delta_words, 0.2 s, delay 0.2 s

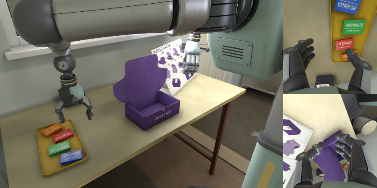R 231 339 914, -14 98 -11, 14 -9 -99, 30, tips 0 -25 145, 23 23 147, 0 23 146, -23 23 147. L -281 439 650, 0 100 -1, -91 -1 -41, 88, tips 0 54 145, 23 -52 147, 0 -52 146, -23 -52 147. Base. Camera 544, -1 46 89, 100 2 0

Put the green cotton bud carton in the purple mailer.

R right 0 open 1t500500500i500500500m500500500r500500500 L left 54 down 26 near 64 tipaway 0 open 1t500500500i500500500m500500500r500500500 B500500500
